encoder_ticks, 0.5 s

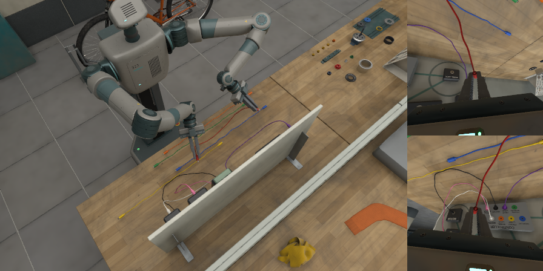R joints 104 -1 -128 119 -122 88 -29, 572 -33 1014, 64 -29 -71, 41 91 0, 12. L joints 100 60 -122 138 -146 91 -62, 557 391 1054, 60 38 -71, -53 85 0, 12. Torso joints 819. Base. Camera 1095 -351 2341, -39 28 -88, 62 79 -3
3231,2031,593,3398,662,3053,1723,12,3182,2728,661,3620,386,3083,1347,12,819,0,0,2048

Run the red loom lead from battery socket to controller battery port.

3267,2098,554,3427,554,2954,1615,0,3264,2658,701,3637,447,2958,1179,0,819,0,0,2048
